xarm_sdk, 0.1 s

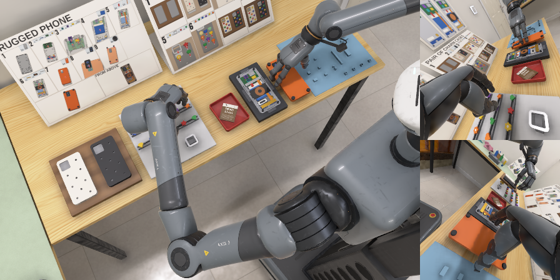R 457 -153 58, 0 0 -100, 15 99 0, 96, tips 17 -11 123, 29 105 124, 6 103 125, -13 41 66. L 560 211 104, 4 -18 -98, -49 86 -17, 21, tips 17 -28 123, 25 -66 125, 6 -65 125, -14 -66 121. Base. Camera 62 438 1147, 32 -21 -93, -61 -79 -3
right.set_servo_cartesian([456.5, -153.5, 58.2, 180.0, -0.2, 171.4])
right.set_gripper_position(850)
right.move_thumb(16.8, -10.9, 122.5)
right.move_index(28.9, 104.9, 123.9)
right.move_middle(5.6, 102.6, 124.6)
right.move_ring(-13.1, 40.6, 66.3)
left.set_servo_cartesian([560.0, 211.3, 103.7, -170.0, -3.2, -151.0])
left.set_gripper_position(182)
left.move_thumb(17.0, -28.3, 123.2)
left.move_index(25.2, -65.7, 124.7)
left.move_middle(5.6, -65.1, 124.7)
left.move_ring(-14.3, -66.1, 121.1)
base.move(0.0, 0.0, 0.0)

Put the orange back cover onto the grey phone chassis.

right.set_servo_cartesian([456.5, -153.5, 48.8, 180.0, -0.2, 171.4])
right.set_gripper_position(767)
right.move_thumb(16.7, -5.5, 123.5)
right.move_index(28.0, 98.9, 124.5)
right.move_middle(5.6, 99.0, 124.6)
right.move_ring(-13.2, 40.6, 66.4)
left.set_servo_cartesian([560.0, 211.3, 103.6, -170.0, -3.2, -151.0])
left.set_gripper_position(184)
left.move_thumb(16.9, -28.8, 123.3)
left.move_index(24.9, -65.9, 124.8)
left.move_middle(5.6, -65.0, 124.5)
left.move_ring(-14.6, -66.1, 121.2)
